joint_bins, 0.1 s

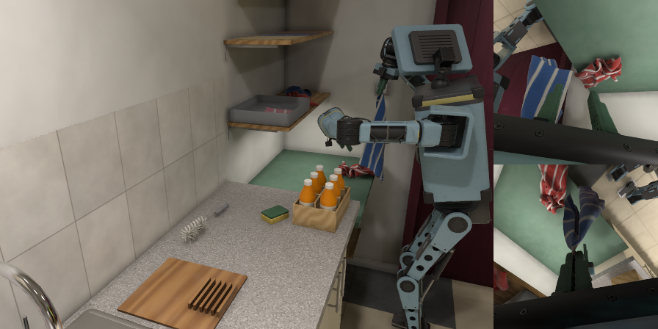R joints 139 34 -73 120 122 -104 -148, 295 -121 1304, 22 0 -97, -84 50 -19, 2. L joints 103 23 -96 92 -57 61 -62, 418 -35 1039, -30 -55 -78, 86 -51 3, 39. Torso joints 494. Base. Camera 99 1811 1659, 39 -85 -36, -91 -41 -2

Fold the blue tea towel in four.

126 128 128 129 127 129 128 10 124 119 129 115 131 139 115 91 128 128 128 128
